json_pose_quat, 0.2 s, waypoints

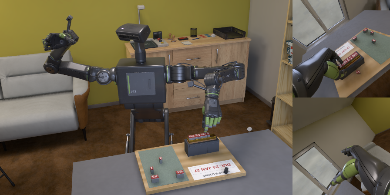R 380 -315 526, 83 55 -2, 54 -81 22, 96, tips 15 -12 123, 21 106 124, 4 106 125, -13 107 122, -28 104 102. L 485 322 128, 4 -20 -98, -100 -8 -2, 11, tips 15 -28 124, 15 -66 125, 6 -43 74, -10 -40 66, -21 -39 60. Base. Camera 1630 185 820, -90 -9 -42, -7 100 -6
{"right": {"position": [0.380, -0.315, 0.526], "rotation": [0.126, -0.656, -0.281, -0.689], "gripper": 0.096, "thumb": [0.015, -0.012, 0.123], "index": [0.021, 0.106, 0.124], "middle": [0.004, 0.106, 0.125], "ring": [-0.013, 0.107, 0.122], "little": [-0.028, 0.104, 0.102]}, "left": {"position": [0.485, 0.322, 0.128], "rotation": [0.060, 0.731, -0.675, 0.081], "gripper": 0.011, "thumb": [0.015, -0.028, 0.124], "index": [0.015, -0.066, 0.125], "middle": [0.006, -0.043, 0.074], "ring": [-0.010, -0.040, 0.066], "little": [-0.021, -0.039, 0.060]}, "base": [0.000, 0.000, 0.000]}

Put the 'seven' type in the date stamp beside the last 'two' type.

{"right": {"position": [0.381, -0.315, 0.526]}, "left": {"position": [0.481, 0.316, 0.129], "rotation": [0.051, 0.676, -0.732, 0.061], "gripper": 0.012, "middle": [0.006, -0.044, 0.074], "little": [-0.022, -0.040, 0.059]}}
